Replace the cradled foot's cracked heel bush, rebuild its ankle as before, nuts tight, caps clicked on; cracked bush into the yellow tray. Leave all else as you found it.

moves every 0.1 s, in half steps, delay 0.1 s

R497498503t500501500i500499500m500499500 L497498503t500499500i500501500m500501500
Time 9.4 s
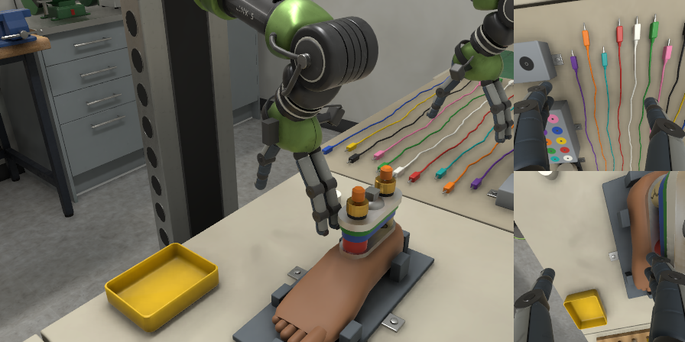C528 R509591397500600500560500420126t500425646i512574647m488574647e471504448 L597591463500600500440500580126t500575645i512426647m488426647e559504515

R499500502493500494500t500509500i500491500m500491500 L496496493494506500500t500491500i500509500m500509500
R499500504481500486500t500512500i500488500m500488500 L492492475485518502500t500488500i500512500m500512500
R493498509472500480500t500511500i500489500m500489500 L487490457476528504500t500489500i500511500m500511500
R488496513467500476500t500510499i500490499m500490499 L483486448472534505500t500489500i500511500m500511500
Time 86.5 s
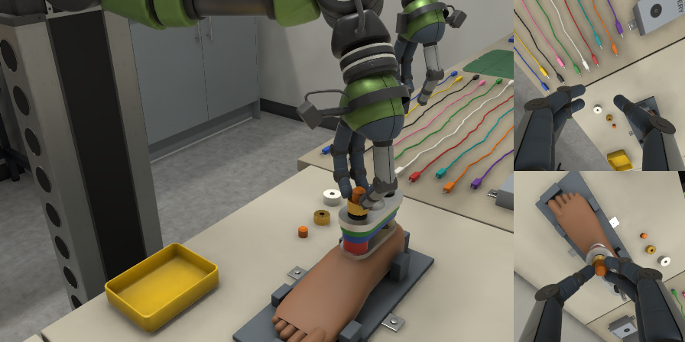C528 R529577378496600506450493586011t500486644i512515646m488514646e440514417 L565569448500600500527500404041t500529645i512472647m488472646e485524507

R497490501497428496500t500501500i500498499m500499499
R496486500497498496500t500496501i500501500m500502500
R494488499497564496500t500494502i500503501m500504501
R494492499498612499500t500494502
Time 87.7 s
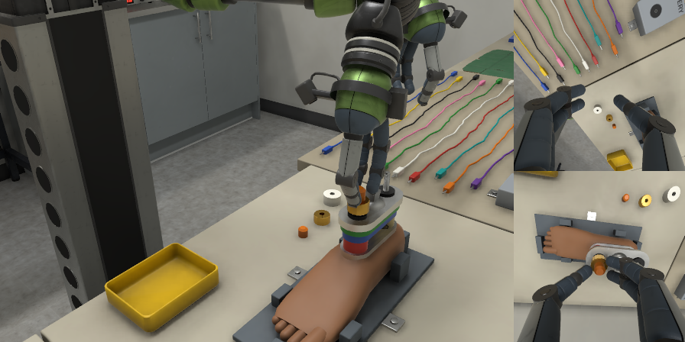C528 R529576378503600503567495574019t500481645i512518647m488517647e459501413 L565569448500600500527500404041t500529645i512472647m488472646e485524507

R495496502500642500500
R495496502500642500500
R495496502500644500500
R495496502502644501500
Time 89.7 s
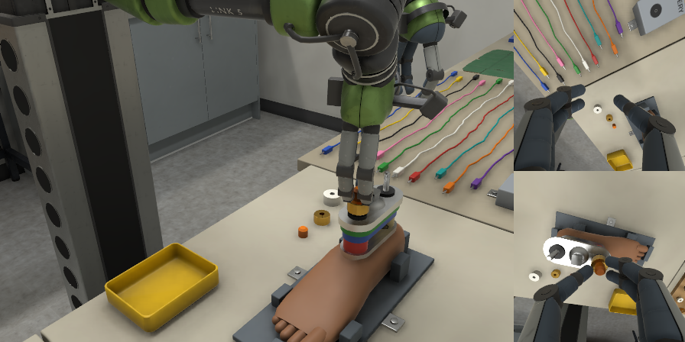C528 R529576379497600496444495417012t500485645i512514646m488514646e443510408 L565569448500600500527500404041t500529645i512472647m488472646e485524507

R498500499501644498500t500514494i500488496m500489496
R498498499499642497500t500498501i500501501m500501501
R498500499498634499500t500496502i500504501m500504501
R498506499498596499500i500505501
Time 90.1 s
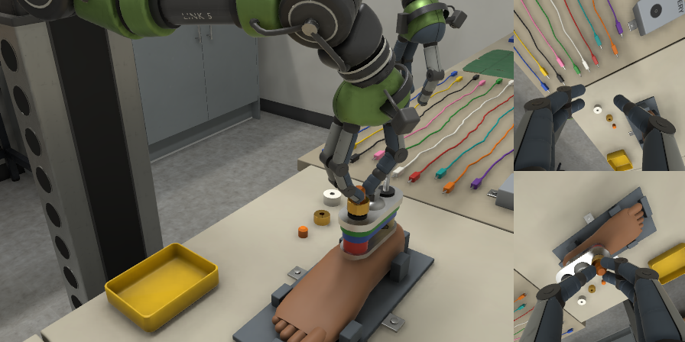C528 R529576378495600500401495486008t500486644i512511646m488512646e436515414 L565569448500600500527500404041t500529645i512472647m488472646e485524507

R500512500499552502500t500497502i500503501m500503501
R499514502t500499500i500501500m500501500
R499512502499498502500t500501500
R496510503499456502500
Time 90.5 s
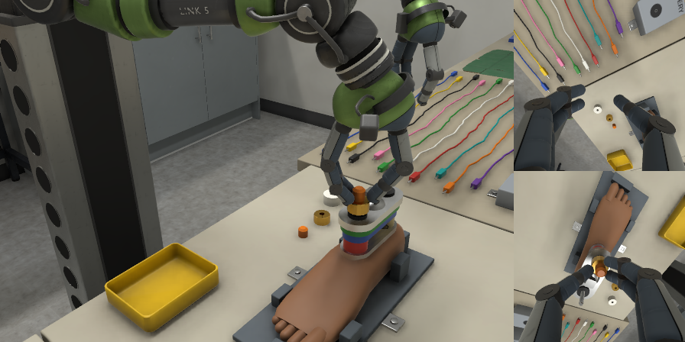C528 R529577378494600501402494518015t500483646i512515647m488515647e436516415 L565569448500600500527500404041t500529645i512472647m488472646e485524507

R495508504501412503500t500501500i500499500m500499500
R495508504502378501500
R495506504502362501500
R494506504503356499500m500499500
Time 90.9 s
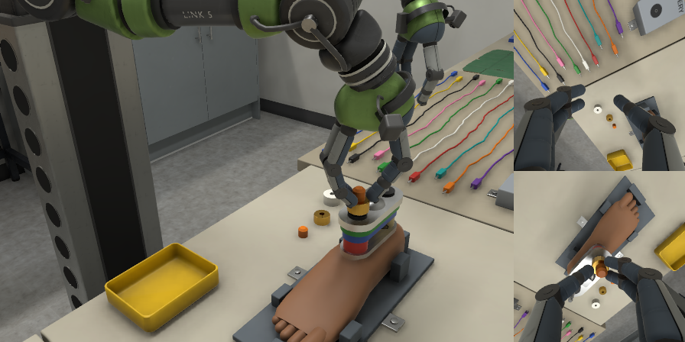C528 R530577379493600497404493471014t500484646i512515646m488515646e439513412 L565569449500600500527500404041t500529645i512472647m488472646e485524507

R494506504503354499500t500502499i500498500
R494506504503354499500
R495506502502354501500
R493506501504354502500m500499501
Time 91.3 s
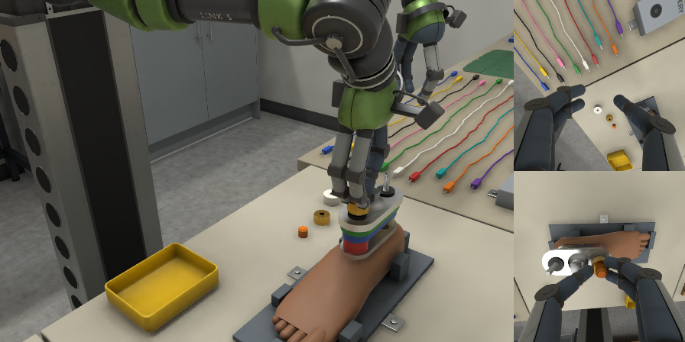C528 R529577379497600493457492410014t500483645i512515646m488515646e449506406 L565569449500600500527499404041t500529645i512472647m488472646e485524507

R493506501504354502500t500503499i500498500m500498500
R493506501504354502500t500506498i500496499m500497499
R493506501504354502500i500497499
R493506501503354504500
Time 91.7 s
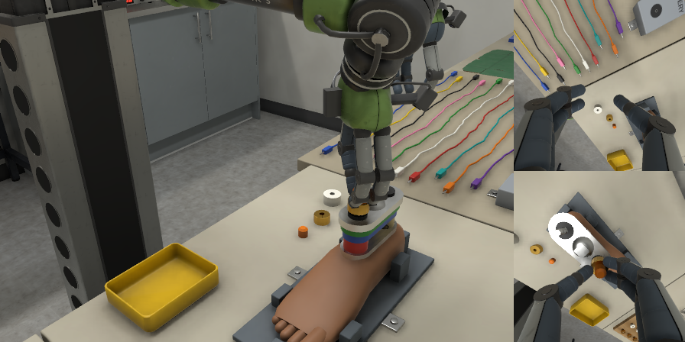C528 R529577379503600493538492408013t500483645i512514646m488514646e461495402 L565569449500600500527499404041t500529645i512472647m488472646e485524507

R491506500501354503500
R491506500501354503500
R491506500501354503500
R494506499501354503500
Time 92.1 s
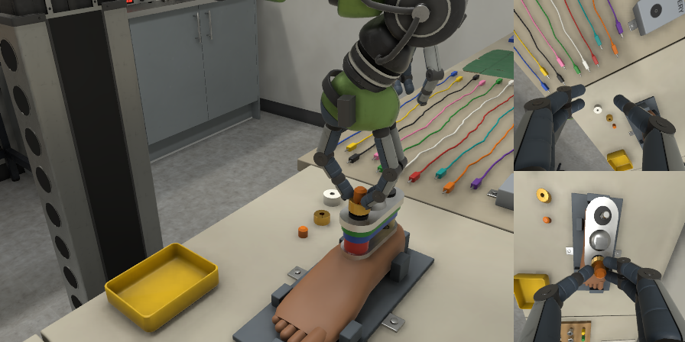C528 R529577378507600497594493466013t500483645i512514646m488514646e467489405 L565569449500600500527500404041t500529645i512472647m488472646e485524507

R494506499501354503500
R494506499501354503500
R496506500499354502500
R496506500499354502500
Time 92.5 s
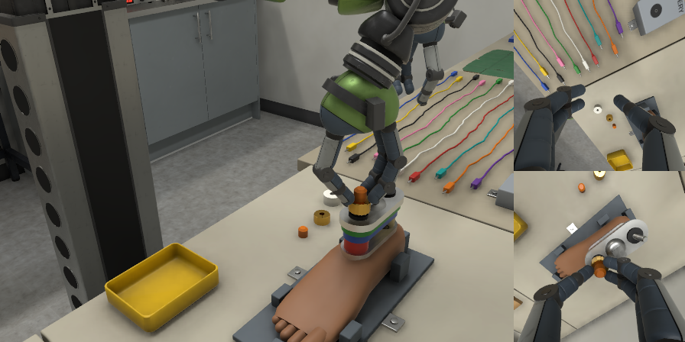C528 R529577378506600503588493547013t500483645i512514646m488514646e461498411 L565569448500600500527500404041t500529645i512472647m488472646e485524507

R497506501497354501500
R498506499497354501500
R498506499497354501500
R500506500500354500500
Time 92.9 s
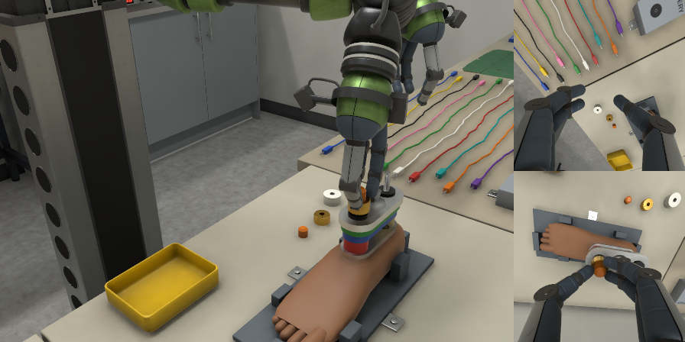C528 R529577378502600506524493597013t500484645i512514646m488514646e449509416 L565569448500600500527500404041t500529645i512472647m488472646e485524507

R499506502500354500500
R499506502500354500500
R499504502498360499500t500504499
R499496502496398495500t500501500i500499500m500499500
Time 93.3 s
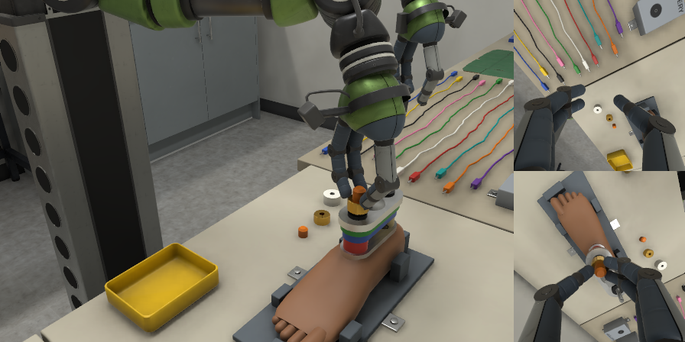C528 R529577378495600506444493583013t500484645i512514646m488514646e439514417 L565569448500600500527500404041t500529645i512472647m488472646e485524507

R499488502495442493500t500499500i500501500m500501500
R499486502t500498500i500502500m500502500
hold
Ri500502500m500502500
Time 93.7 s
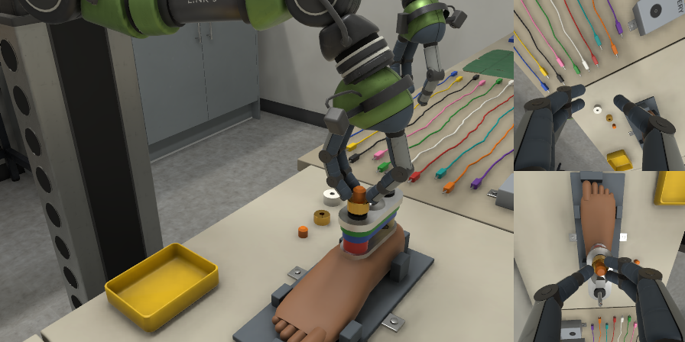C528 R530576378497600502419496559016t500483645i512516646m488516646e436516418 L565569448500600500527500404041t500529645i512472647m488472646e485524507

R496498500t500499500i500502500m500502500
Rt500499500
hold
Ri500501500m500501500
R500500500t500499500
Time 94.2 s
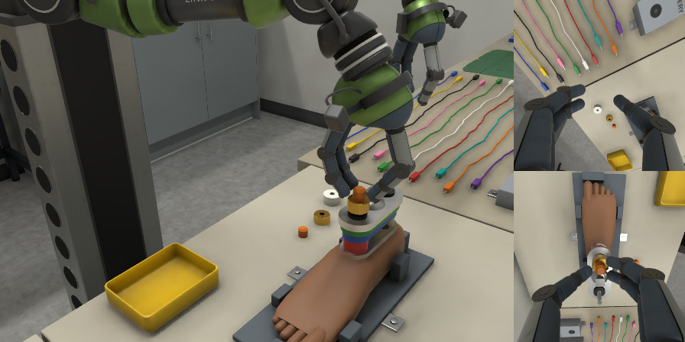C528 R529575378497600502419496559019t500481645i512518646m488518646e436516418 L565569448500600500527500404041t500529645i512472647m488472646e485524507

R500502500t500503500i500495500m500496500
Ri500495500
Rt500503501m500496500
Rt500503501i500497500m500497500
Rt500502499i500498499
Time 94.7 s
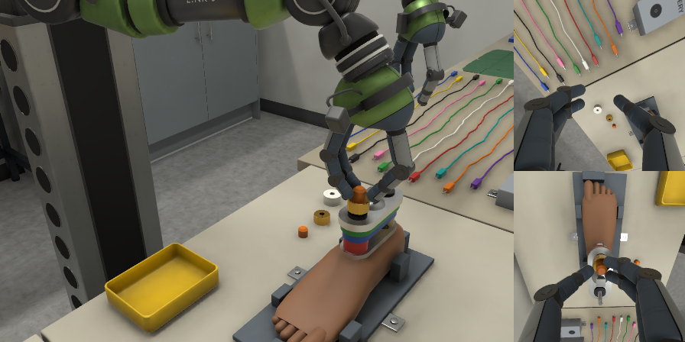C528 R530576378497600502419496559013t500484645i512514646m488514646e436516418 L565569448500600500527500404041t500529645i512472647m488472646e485524507

Rt500506497i500494498m500495498
Rt500507497i500493498m500494498
Rt500505498i500495498
Ri500496499m500496499
